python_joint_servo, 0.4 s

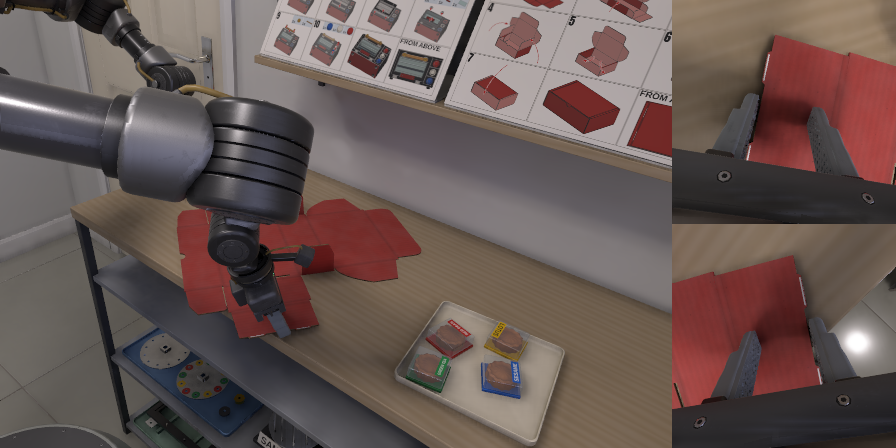R joints 82 30 -122 105 -46 -34 -12, 522 -213 819, 36 5 -93, -16 -98 -11, 45. L joints 79 40 -121 94 -25 -26 -53, 595 266 818, 48 -16 -86, -15 -98 10, 45. Torso joints 794. Base. Camera 268 -829 1417, 42 74 -52, 89 -46 7
right.servo_j([1.439, 0.526, -2.131, 1.830, -0.798, -0.593, -0.213])
right.gripper.move(0.045)
left.servo_j([1.385, 0.698, -2.105, 1.649, -0.440, -0.458, -0.928])
left.gripper.move(0.045)
torso.move(0.794)
base.move(0.000, 0.000, 0.000)

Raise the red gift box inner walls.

right.servo_j([1.429, 0.643, -2.083, 1.890, -0.658, -0.566, -0.327])
left.servo_j([1.385, 0.764, -2.068, 1.666, -0.376, -0.330, -0.937])
